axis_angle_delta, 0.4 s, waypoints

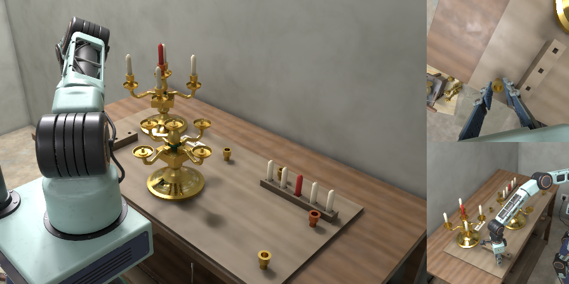R 351 593 861, -1 0 -100, 71 -70 -1, 28. Base. Camera -275 -616 1613, 62 60 -51, 70 -71 1

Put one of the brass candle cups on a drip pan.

position: 0.9 -2.6 7.5; rotation: -1.00 -0.07 -0.03 0.4; gripper: 1.9
base: 0.0 0.0 0.0
